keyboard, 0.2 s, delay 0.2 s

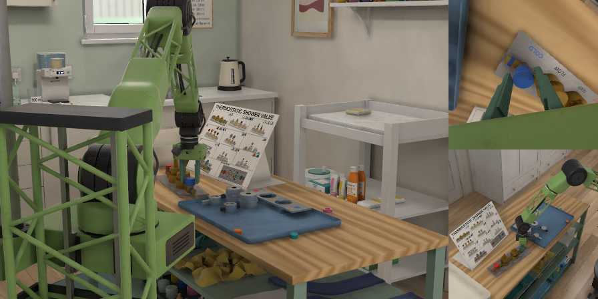R -123 587 2280, 0 100 0, -95 0 30, 42. Base. Camera 628, 0 20 98, 100 0 0

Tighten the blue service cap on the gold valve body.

> f1 x17
